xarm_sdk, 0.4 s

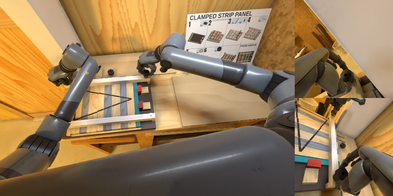R 536 -98 110, 0 2 -100, 59 81 1, 16, tips 17 23 123, 25 67 125, 6 45 64, -14 43 57. L 570 302 101, 5 13 -99, -1 -99 -13, 16, tips 17 -24 123, 25 -68 125, 6 -45 63, -14 -43 57. Base. Head -12 63. Camera 111 -14 678, 44 -9 -89, -21 -98 0
right.set_servo_cartesian([536.3, -97.8, 109.9, 179.2, -0.8, 144.2])
right.set_gripper_position(142)
right.move_thumb(17.5, 23.5, 123.3)
right.move_index(25.4, 67.4, 124.7)
right.move_middle(5.6, 44.6, 63.8)
right.move_ring(-13.6, 42.9, 56.6)
left.set_servo_cartesian([569.9, 301.7, 100.6, -172.6, -2.8, -1.1])
left.set_gripper_position(139)
left.move_thumb(16.9, -24.4, 123.2)
left.move_index(25.4, -68.3, 124.8)
left.move_middle(5.6, -44.8, 63.1)
left.move_ring(-13.6, -43.1, 56.8)
base.move(0.0, 0.0, 0.0)
head.move(-12.0, 63.2)

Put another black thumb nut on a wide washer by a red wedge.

right.set_servo_cartesian([536.7, -98.1, 104.6, 179.1, -0.5, 144.2])
right.set_gripper_position(8)
right.move_thumb(20.0, 35.6, 120.4)
right.move_index(24.4, 55.1, 121.3)
right.move_middle(5.6, 44.6, 63.7)
right.move_ring(-13.4, 42.6, 56.6)
left.set_servo_cartesian([570.5, 302.2, 99.8, -172.6, -2.8, -1.1])
left.set_gripper_position(3)
left.move_thumb(19.5, -37.4, 120.3)
left.move_index(24.5, -55.6, 120.8)
left.move_middle(5.6, -44.8, 63.0)
left.move_ring(-13.5, -43.2, 56.8)
head.move(-12.1, 63.0)
